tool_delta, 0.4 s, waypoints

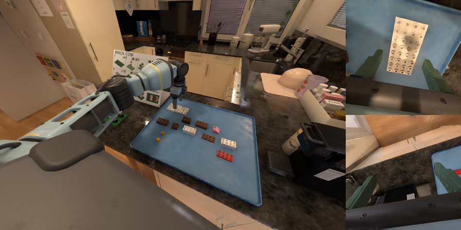R 353 218 -41, 0 100 0, -87 0 50, 110. L 31 418 555, 1 100 0, 43 0 90, 76. Base. Head 30 43. Camera 1386, 0 68 73, 100 0 0

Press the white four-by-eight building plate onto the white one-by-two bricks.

R500500500 L500500506500501499500 B500500500
